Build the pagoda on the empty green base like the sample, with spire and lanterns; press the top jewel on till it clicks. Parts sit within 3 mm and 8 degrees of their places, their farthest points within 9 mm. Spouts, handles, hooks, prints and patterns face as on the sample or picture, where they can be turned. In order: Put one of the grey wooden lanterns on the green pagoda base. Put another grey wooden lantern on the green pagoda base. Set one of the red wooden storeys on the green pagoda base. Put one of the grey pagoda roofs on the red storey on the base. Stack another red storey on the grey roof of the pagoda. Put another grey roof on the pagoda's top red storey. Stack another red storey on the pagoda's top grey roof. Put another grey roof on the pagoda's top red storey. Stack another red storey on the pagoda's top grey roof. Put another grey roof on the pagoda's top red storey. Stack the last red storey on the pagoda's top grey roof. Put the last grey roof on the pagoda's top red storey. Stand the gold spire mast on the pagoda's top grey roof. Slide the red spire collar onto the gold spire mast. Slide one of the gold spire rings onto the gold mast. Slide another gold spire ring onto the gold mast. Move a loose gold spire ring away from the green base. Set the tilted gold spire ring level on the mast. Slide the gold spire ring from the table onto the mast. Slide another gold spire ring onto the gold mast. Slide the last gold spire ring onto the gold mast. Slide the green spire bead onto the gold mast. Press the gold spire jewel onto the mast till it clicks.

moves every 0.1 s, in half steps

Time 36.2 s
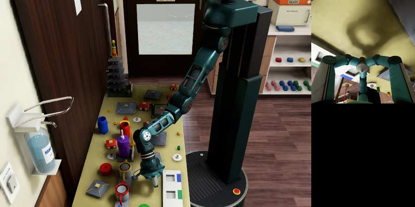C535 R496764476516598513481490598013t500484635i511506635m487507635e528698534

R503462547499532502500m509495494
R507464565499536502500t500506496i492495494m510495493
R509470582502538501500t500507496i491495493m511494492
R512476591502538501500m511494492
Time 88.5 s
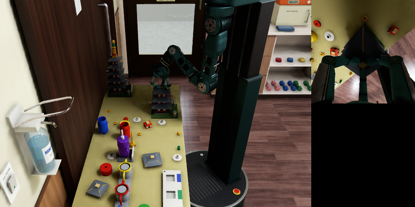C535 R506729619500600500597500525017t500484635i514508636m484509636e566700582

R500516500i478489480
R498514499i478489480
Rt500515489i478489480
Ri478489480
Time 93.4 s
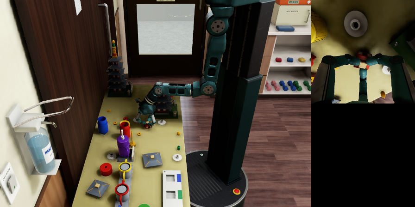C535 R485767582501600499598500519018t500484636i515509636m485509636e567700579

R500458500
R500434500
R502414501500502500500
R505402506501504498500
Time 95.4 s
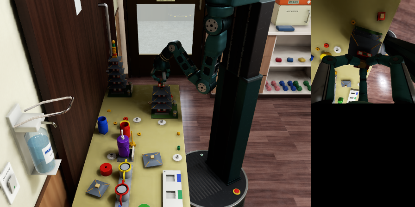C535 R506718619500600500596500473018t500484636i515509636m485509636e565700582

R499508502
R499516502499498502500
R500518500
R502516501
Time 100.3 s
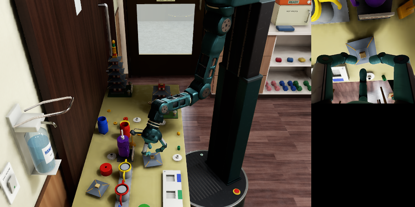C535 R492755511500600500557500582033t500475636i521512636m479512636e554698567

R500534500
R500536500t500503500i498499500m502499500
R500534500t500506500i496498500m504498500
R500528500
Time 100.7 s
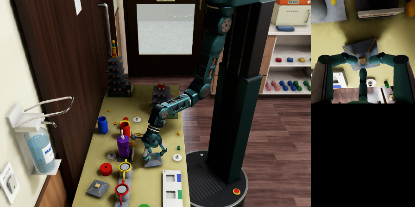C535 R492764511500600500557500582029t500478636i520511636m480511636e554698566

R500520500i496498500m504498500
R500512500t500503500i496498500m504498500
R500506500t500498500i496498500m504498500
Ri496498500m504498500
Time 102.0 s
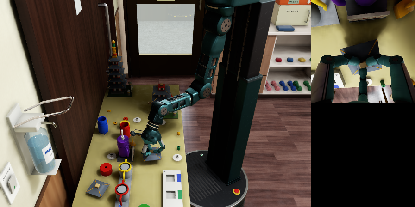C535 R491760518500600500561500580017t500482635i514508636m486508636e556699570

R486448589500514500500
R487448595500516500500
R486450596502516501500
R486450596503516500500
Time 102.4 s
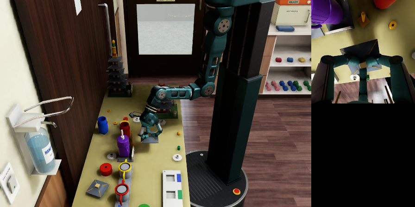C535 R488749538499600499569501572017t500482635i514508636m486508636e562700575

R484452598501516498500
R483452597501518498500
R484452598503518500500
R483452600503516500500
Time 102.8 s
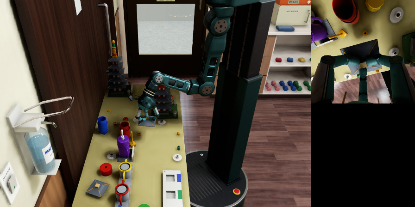C535 R485738559500600499578501563017t500482635i514508636m486508636e562700578

R484452598501516498500
R484452598500516500500
R483454600502518501500
R483454600503516500500
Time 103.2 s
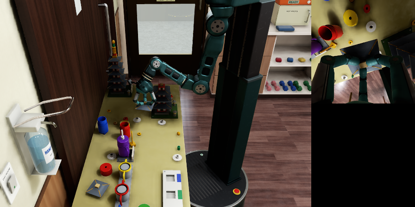C535 R482729578499600499584501554017t500482635i514508636m486508636e556699581

R484452598501516498500
R483452597501514498500
R480454597501512498500
R479456599501512498500
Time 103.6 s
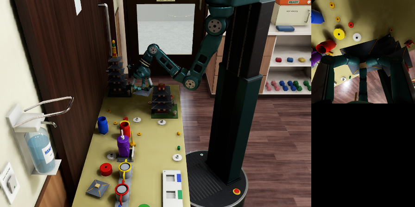C535 R478718602500600499590500543017t500482635i514508636m486508636e545696589

R480456597501512498500
R482458591503510500500
R483462582502510501500i478489481m522489481
R487470560500508500500i478489481m522489481
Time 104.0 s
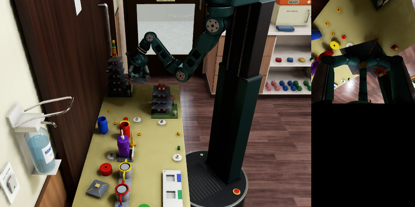C535 R474709622500600500593500536017t500482635i514508636m486508636e536691600

R491480538500506500500i478489480m522489480
R495490516i478489480m522489480
Ri478489480m522489480
R501500498i478489480m522489480
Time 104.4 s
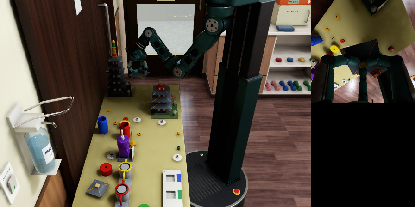C535 R473706627500600500594500533017t500482635i514508636m486508636e533688603

Ri478489480m522489480
Ri478489480m522489480 B499500501
Ri478489480m522489480 B492500507
Ri478489480m522489480 B478500520
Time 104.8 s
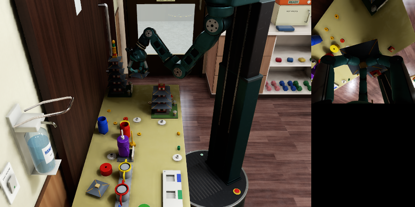C535 R473707627500600500594500533017t500482635i514508636m486508636e534688603

R503498500i478489480m522489480 B463499534
Ri478490480m522489480 B451498545
Ri478490480m522489480 B445497550
R506498503i478490480m522490480 B444497550
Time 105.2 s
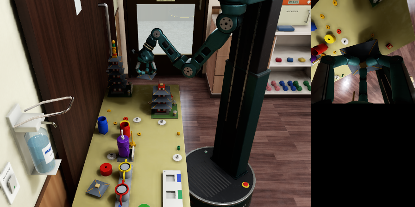C535 R486706622500600500589500545017t500482635i514508636m486508636e549688607

Ri478490480m522490480 B448498546
Ri478490480m522490480 B458498537
Ri478490480m522490480 B471499527
Ri478490480m522490480 B486500512
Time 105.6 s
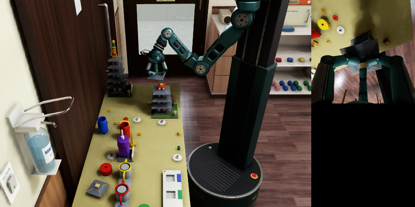C535 R499706621500600500583500555017t500482635i514508636m486508636e563689612

R496502498i478490480m522490480 B494500509
Ri478490480m522490480 B491499522
R496500495i478490480m522490480 B483499542
Ri478490480m522490480 B476498555
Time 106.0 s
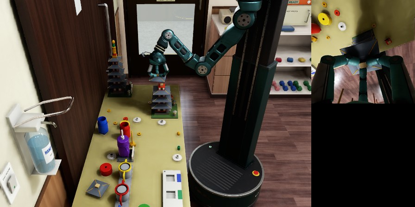C535 R501707615501600500579499561017t500482635i514508636m486508636e566689612

Ri478490480m522490480 B472498560
Ri478490480m522490480 B473498557
Ri478490480m522490480 B477499548
Ri478490480m522490480 B484499534
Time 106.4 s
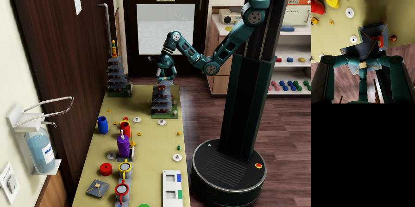C535 R511706604500600500568500574017t500482635i514508636m486508636e575688611

Ri478490480m522490480 B493500517
R497502499i478490480m522490480
Ri478490480m523490480
R500500500i478490480m523490480
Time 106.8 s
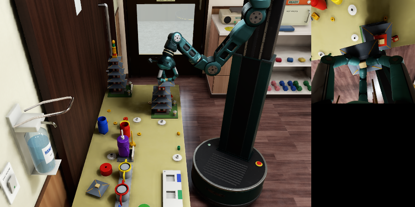C535 R512707602500600500566500575017t500482635i514508636m486508636e576689611

Ri478490480m523490480
Ri477490480m523490480
Ri477490480m523490480
Ri477490480m523490480
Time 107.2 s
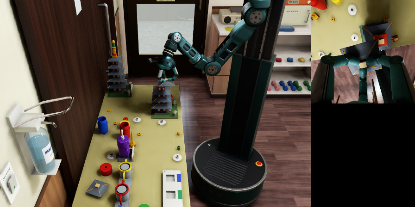C535 R512707602500600500566500575017t500482635i514508636m486508636e576689611

Ri477490480m523490480
Ri477490480m523490480
Ri477490480m523490480
R497500512500502500500i477490480m523490480
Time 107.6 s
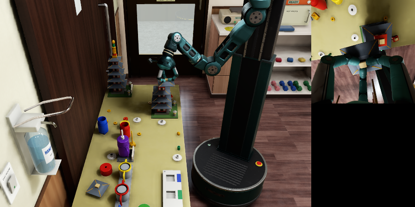C535 R512707602500600500566500576017t500482635i514508636m486508636e576689611

R491502524i477490480m523490480
R488504532500504500500i477490480m523490480
R488504538500506500500i477490480m523490480
R484508548500508500500i477490480m523490480
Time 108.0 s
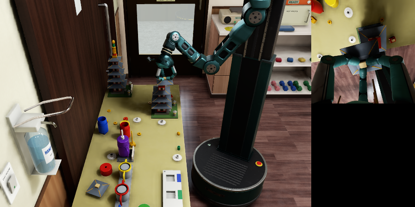C535 R510707607500600500567500574017t500482635i514508636m486508636e575688614

R478512560501508502500i477490480m523490480
R480518550501506502500i477490480m523490480
R489522531500504500500i477490480m523490480
R497518512i477490480m523490480
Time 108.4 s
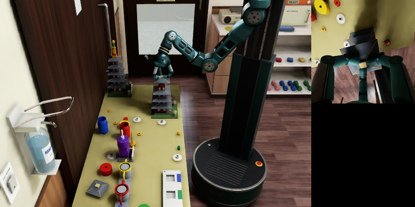C535 R506710618500600500571500570017t500482635i514508636m486508636e574687618

Ri477491480m523490480
Ri477491480m523490480
Ri477491480m523490480
Ri477491480m523490480
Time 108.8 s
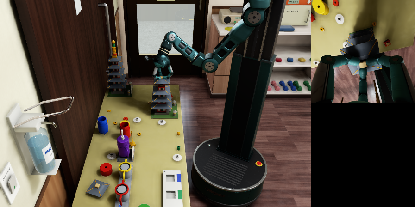C535 R506712618500600500571500570017t500482635i514508636m486508636e574687618

R500504500502502499500i477491480m523490480
R500510500504504498500i477491480m523490480
R500514500i477491480m523490480
R500516500i477491480m523490480
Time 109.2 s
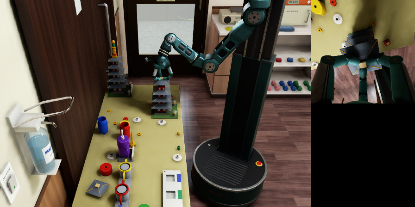C535 R506714619501600501572498569017t500482635i514508636m486508636e575687617

R500516500i477491480m523490480
R500514500i477491480m523490480
R500514500i477491480m523490480
R500516500i477491480m523490480
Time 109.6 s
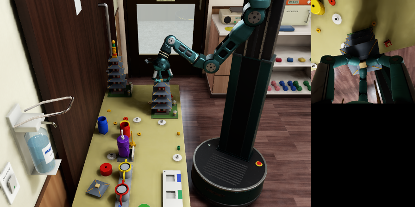C535 R506717619501600501572499569017t500482635i514508636m486508636e576688617

R500518500i477491480m523490480
R500516500i477491480m523490480
R500512500501500497500i477491480m523491480
Rt500516489i477491480m523491480
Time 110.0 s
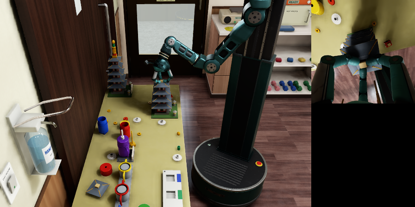C535 R506719619501600502572498569017t500482635i514508636m486508636e576688617

Ri477491480m523491480
Ri477491480m523491480
Rt500514491i480491484m520491484
R502506499t500506496i490496494m510496494
R502500499t500499500i499500500m501500500
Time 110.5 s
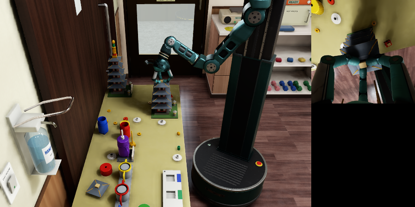C535 R506718619501600502572498569017t500482635i514508636m486508636e576688617

R500498500i501500500m499500500
R500498500t500498500i502501500m498501500
R500490500t500498500i503501500m498501500
R501478502498502501500t500495500i505503500m495503500
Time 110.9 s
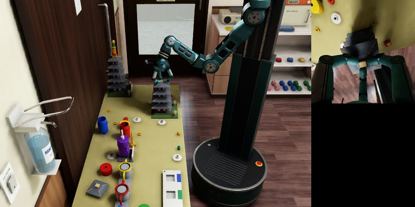C535 R506718619502600502572497569021t500479636i516509636m484509636e576688617

R505470515498506501500t500495500i505503500m495503500
R510468533500510500500t500497500
R516472556500514500500t500500501
R523484573500516500500
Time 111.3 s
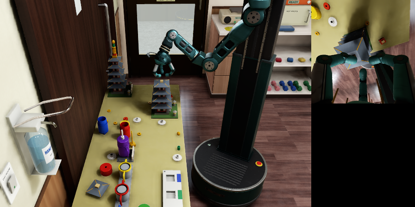C535 R508711625501600501577498564031t500475636i520512636m480512636e575687620

R526508580500514500500
R527532578500512500500
R525556568500510500500
R523574558500508500500
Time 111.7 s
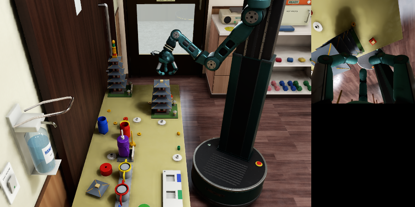C535 R514719643501600500583499555031t500476637i521512636m479512636e581689626

R521584548500506500500
R518590542501506502500
R516592537
R517594530501504502500
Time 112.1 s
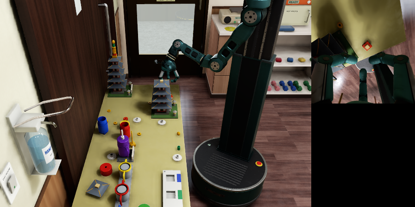C535 R518739652501600500585499552031t500476637i521512636m479512636e587692627

R515588524
R512580517501504502500
R507560510
R502540504
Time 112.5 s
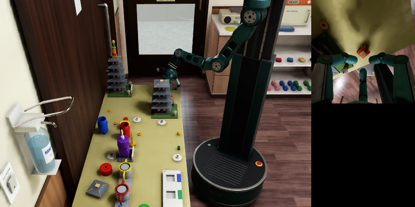C535 R520755655500600500586500550031t500476637i521512636m479512636e590693627

R500520500
R500506500500500500500
hold
hold
R500510500
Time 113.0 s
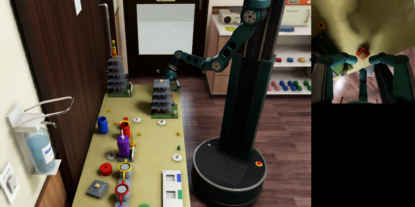C535 R520756656500600500586500550031t500476637i521512636m479512636e590693628

R502522499
R502532499
R500536500t500504500i498499500m502499500
R500534500t500506500i496498500m504498500
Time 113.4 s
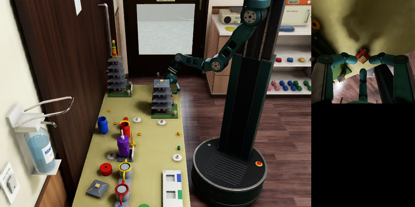C535 R520762656500600500586500550031t500477637i520512636m480512636e589692628

R499528498
R499520498t500504500i496498500m504498500
R500512500t500503500i496498500m504498500
R500506500t500503500i496498500m504498500
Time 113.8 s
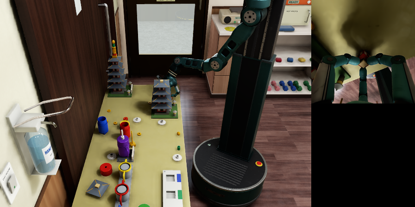C535 R520767655500600500586500550020t500483637i516509636m484509636e588692629

Rt500499500i500500501m500500501
Rt500505496i492495494m509495494
Rt500512491i483490486m517490486
Rt500517487i478487479m522487479
